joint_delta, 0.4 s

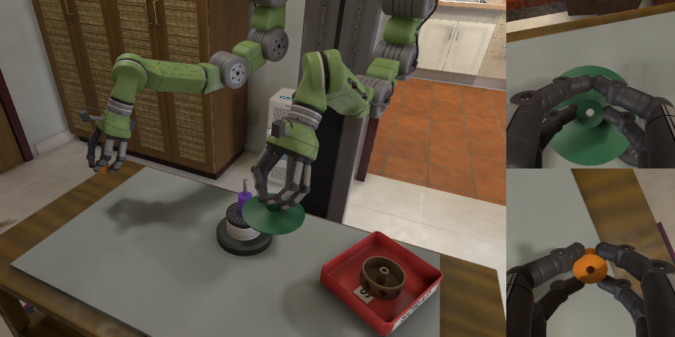R joints 24 -4 63 47 152 92 -121, 606 -434 983, 42 -20 -88, -36 -93 4, 9, tips 19 -12 145, 18 13 146, -18 14 145, -18 -14 145. L joints -13 1 56 63 148 103 -123, 657 58 1073, 56 -14 -82, -24 -97 0, 0, tips 18 7 143, 18 -5 142, -18 -19 146, -18 19 146. Torso joints 794. Base. Camera 1142 232 1467, -77 -34 -54, -41 91 2

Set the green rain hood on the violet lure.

R500501500500500500500491t499508497i500487495m500486494r500512496 L415426545561480544475508t500505502i500493503m500505499r500496499 B500500500
